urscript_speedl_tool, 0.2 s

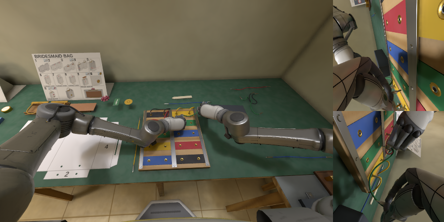R 218 527 488, 21 48 85, -97 0 24, 0, tips 18 44 123, 20 59 124, 7 49 67, -11 47 60. L 64 570 442, 12 48 87, -99 0 14, 0, tips 18 -43 122, 19 -59 123, 7 -48 70, -11 -45 62. Base. Head -2 49. Camera 628, 0 75 66, 100 0 0

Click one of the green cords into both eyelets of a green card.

speedl(in_tool([0.000, 0.000, 0.000, 0.00, 0.00, 0.00]), a=5) # right
rq_move(255) # right
set_thumb([0.000, 0.000, 0.000]) # right
set_index([0.000, 0.000, 0.000]) # right
set_middle([0.000, 0.000, 0.000]) # right
set_ring([0.000, 0.000, 0.000]) # right
speedl(in_tool([0.010, -0.006, -0.006, 0.00, 0.00, 0.00]), a=5) # left
rq_move(255) # left
set_thumb([0.000, 0.000, 0.000]) # left
set_index([0.000, 0.000, 0.000]) # left
set_middle([0.000, 0.000, 0.000]) # left
set_ring([0.000, 0.000, 0.000]) # left
set_base([0.000, 0.000, 0.00])
set_head([0.00, 0.00])
